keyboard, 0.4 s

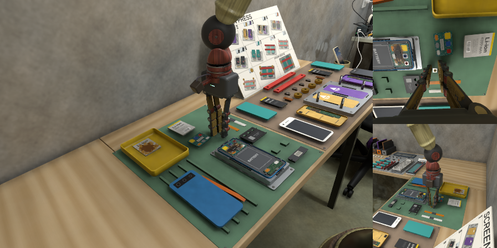R 65 414 631, 0 100 0, -67 0 74, 18. Camera 437, -5 52 85, 100 9 0

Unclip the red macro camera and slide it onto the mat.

> d4 r31 s19 q20 z40
